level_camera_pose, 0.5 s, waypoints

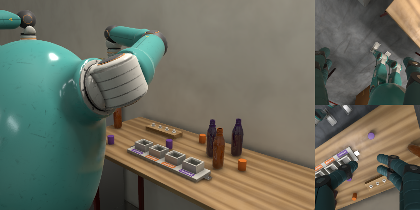R -177 261 1193, 0 100 0, -32 0 95, 34, tips 0 -26 145, 12 25 147, -12 25 147. L -513 204 1172, -1 100 -1, 99 1 -11, 126, tips 0 75 145, 12 -74 147, -12 -74 147. Base. Camera 501, 0 26 97, 100 0 0
R456565548500600500468500595034t500500500i500500500m500500500 L372551543499600499599501489126t500500500i500500500m500500500 B500500500

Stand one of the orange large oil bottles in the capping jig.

R456565548500600499468500595034 L372551543499600499599500489126 B541569474
